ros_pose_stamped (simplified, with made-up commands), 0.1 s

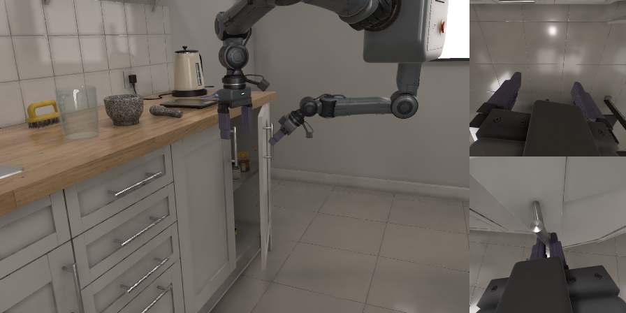R 526 -80 584, 65 30 -70, 42 -91 0, 12. L 329 446 753, 0 0 -100, 0 -100 0, 94. Base. Camera -344 1363 1004, 57 -77 -28, -81 -59 -4
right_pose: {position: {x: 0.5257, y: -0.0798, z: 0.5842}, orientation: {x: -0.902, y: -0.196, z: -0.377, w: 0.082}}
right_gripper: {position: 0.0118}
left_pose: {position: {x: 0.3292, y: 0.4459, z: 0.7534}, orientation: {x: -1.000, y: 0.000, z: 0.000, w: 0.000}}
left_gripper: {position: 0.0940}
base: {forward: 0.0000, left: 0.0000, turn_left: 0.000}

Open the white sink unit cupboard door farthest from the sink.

right_pose: {position: {x: 0.4859, y: -0.1204, z: 0.5774}, orientation: {x: -0.902, y: -0.217, z: -0.364, w: 0.086}}
right_gripper: {position: 0.0003}
left_pose: {position: {x: 0.3294, y: 0.4445, z: 0.7529}, orientation: {x: -1.000, y: 0.000, z: 0.000, w: 0.000}}
base: {forward: 0.0002, left: 0.0001, turn_left: 0.000}
